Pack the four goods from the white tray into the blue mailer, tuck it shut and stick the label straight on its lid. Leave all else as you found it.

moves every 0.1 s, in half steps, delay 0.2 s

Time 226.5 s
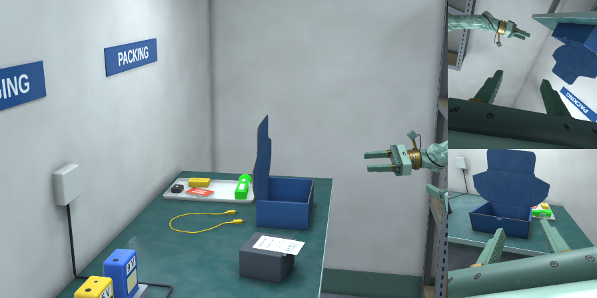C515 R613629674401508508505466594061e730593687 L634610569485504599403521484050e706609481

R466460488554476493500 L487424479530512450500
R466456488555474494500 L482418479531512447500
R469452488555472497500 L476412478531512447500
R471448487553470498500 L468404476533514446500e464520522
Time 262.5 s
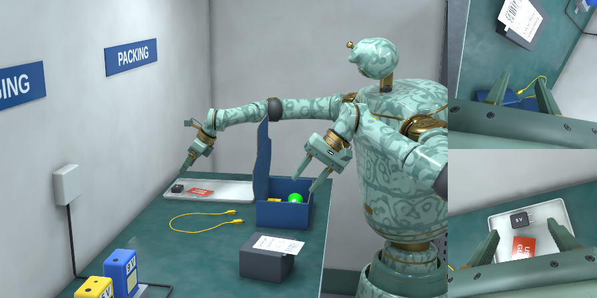C515 R462647721446583513523499597083e546601763 L551620591443582503418443506045e627599538

hold
hold
R503500500
R498508501501500502487
R490522503501498502500
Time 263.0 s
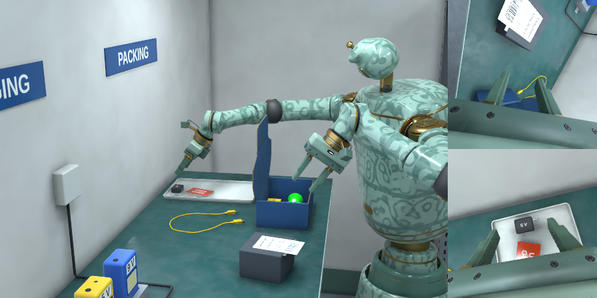C515 R460647720444582513522500598083e545602761 L551620591443582503418443506045e627599538

R481536504
R474546505500498500500
R475550503500498500500
R486544501
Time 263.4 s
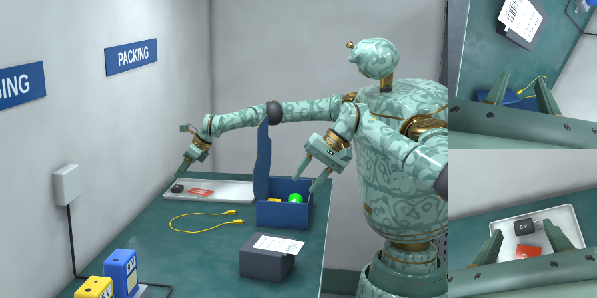C515 R457652720444582513521500598070e544605759 L551620591443582503418443506045e627599538

R496534501
R500522500
R501514502
hold
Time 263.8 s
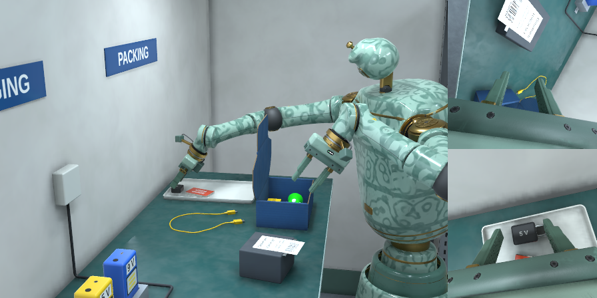C515 R454661721444582512520499598070e544609755 L551620591443582503418443506045e627599538

hold
hold
R500498500500500500468
hold
hold
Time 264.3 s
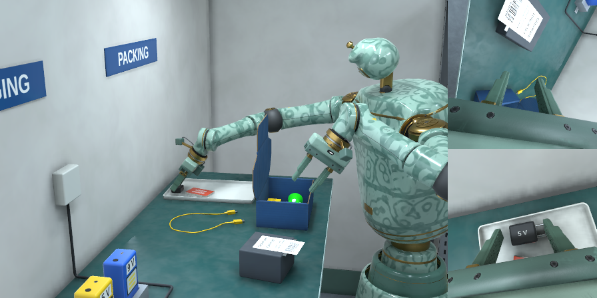C515 R454663721444582512520499598070e544610755 L551620591443582503418443506045e627599538

hold
hold
R502498499500500500492
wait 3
R504480502500498500500
R507458502499498498500
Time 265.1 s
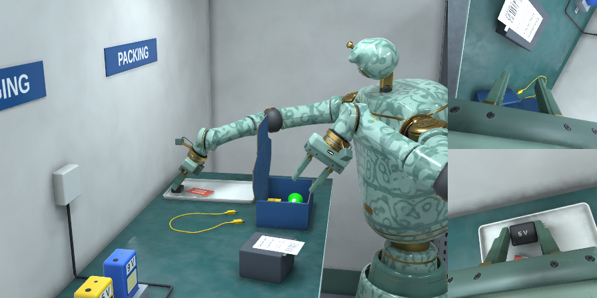C515 R454663721444582512520499598044e544610755 L551620591443582503418443506045e627599538

R520436507498494491500
R537422510497490482500
R555408514497486475500
R569400516497482470500e510440537
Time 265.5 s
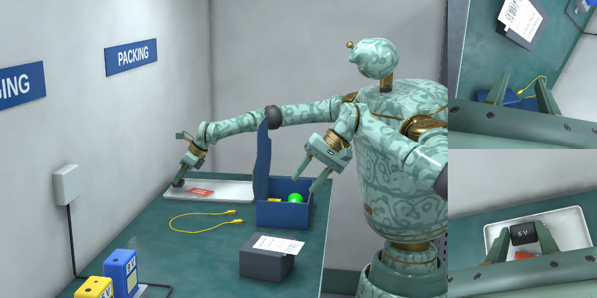C515 R455658721444582511519500598044e544607758 L551620591443582503418443506045e627599538

R579400516498482467500e513438535
R587406513497484465500e516442533
R596414509498486467500e517446530
R605420505500488470500e519444529
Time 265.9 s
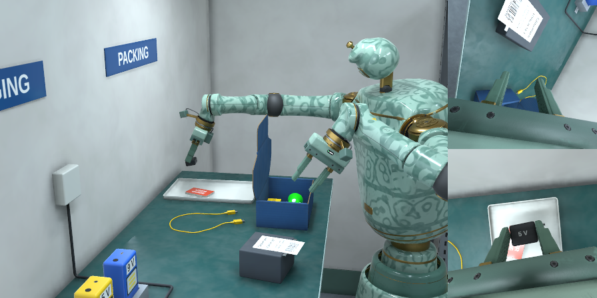C515 R469636724461592504507499600044e547596766 L551619591443582503418443506045e627599538

R612426500501490472500
R616434496504492472500
R620442491507494475500
R621450486507498480500
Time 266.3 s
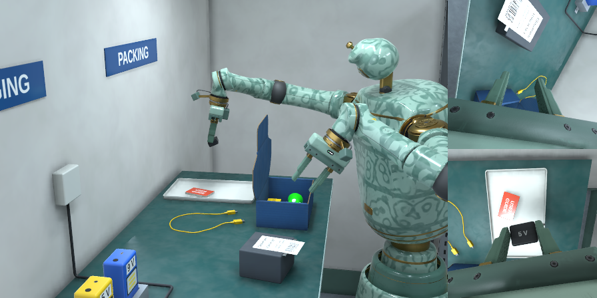C515 R489620725480598501498499600044e551585773 L551620591443582503418443506045e627599538

R623458482507500482500
R625466478508502484500
R623474472509502486500
R622480463509502488500e527434493
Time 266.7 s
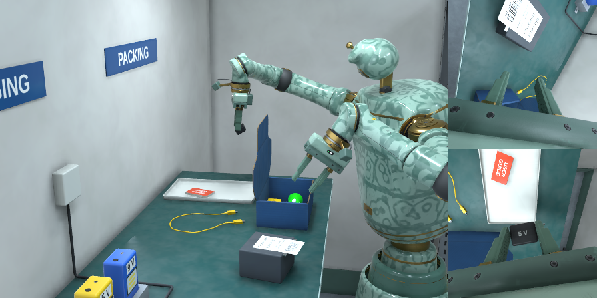C515 R510610723492600504495495600044e557574778 L551620591443582503418443506045e627599538

R618490451508504494500e527424480
R611500438507504500500e525420467
R592514422505504506500e505436446
R571528408501502514500e486454426
